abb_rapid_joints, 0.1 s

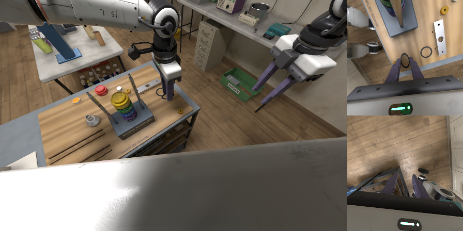R joints 117 74 -109 117 -80 94 -53, 378 -349 161, 0 0 -100, -100 -8 0, 50. L joints 108 6 -112 85 -70 73 2, 456 -14 110, 1 0 -100, 94 34 1, 32. Torso joints 373. Base. Head -6 60. Camera 136 -7 485, 49 -5 -87, -10 -99 0
T_ROB_R: MoveAbsJ [117.4,74.5,-109.0,117.3,-80.1,93.6,-52.8], vmax, fine, tool0;
T_ROB_R: g_MoveTo 50.3;
T_ROB_L: MoveAbsJ [108.2,6.1,-111.5,84.7,-69.7,73.1,1.9], vmax, fine, tool0;
T_ROB_L: g_MoveTo 31.9;
Set_torso [373.4];
Set_base [0.0,0.0,0.0];
Set_head [-5.8,60.2];

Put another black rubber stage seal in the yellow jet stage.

T_ROB_R: MoveAbsJ [117.5,74.5,-109.0,117.4,-80.1,93.6,-52.7], vmax, fine, tool0;
T_ROB_L: MoveAbsJ [114.5,10.7,-109.4,92.1,-65.7,76.0,3.9], vmax, fine, tool0;
T_ROB_L: g_MoveTo 30.4;
